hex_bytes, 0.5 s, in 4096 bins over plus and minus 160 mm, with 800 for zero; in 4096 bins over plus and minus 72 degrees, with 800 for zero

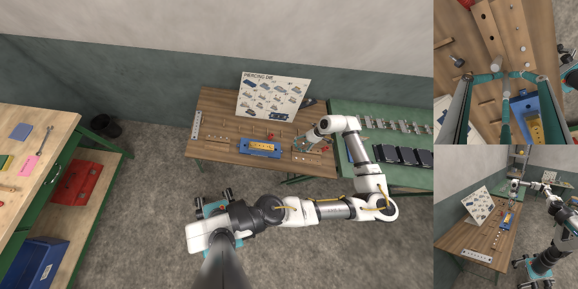R 528 878 339, 0 100 0, -86 0 -52, 14, tips 0 -13 200, 12 7 200, -12 7 199. Base. Camera 936, -1 93 37, 100 1 0

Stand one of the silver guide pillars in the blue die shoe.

800800800800800800FFF8008437E57AA7CB7D984A7D97E1800800800
